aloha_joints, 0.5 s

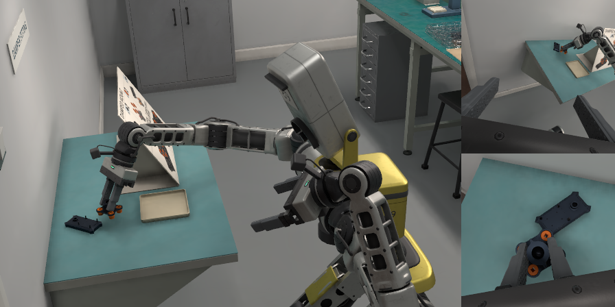R joints 82 41 -62 74 -101 78 -1, 625 -226 71, 45 28 -85, 52 -86 -1, 28. L joints 23 86 54 124 -53 92 26, 257 281 325, 69 -53 -50, -55 -83 13, 110. Torso joints 224. Base. Camera 448 1314 1011, -10 -88 -47, -99 15 -6
[0.403, 1.493, 0.944, 2.164, -0.930, 1.605, 0.451, 1.00, 1.438, 0.707, -1.089, 1.292, -1.769, 1.366, -0.020, 0.25, 0.224, 0.000, 0.000, 0.000]

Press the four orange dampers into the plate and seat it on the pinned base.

[0.403, 1.492, 0.944, 2.164, -0.930, 1.605, 0.450, 1.00, 1.438, 0.668, -1.085, 1.210, -1.745, 1.350, -0.129, 0.00, 0.224, 0.000, 0.000, 0.000]
